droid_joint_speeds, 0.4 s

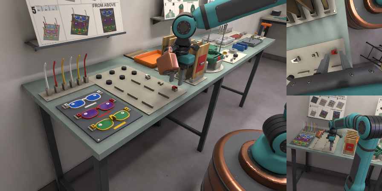R joints 11 -7 123 0 64 -60, 538 -92 813, 0 0 -100, -76 65 0, 33. Camera 668 658 1173, 0 -86 -51, -100 -4 6

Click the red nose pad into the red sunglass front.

[0.00, 0.03, 0.05, 0.00, -0.07, 0.00, 0.70]
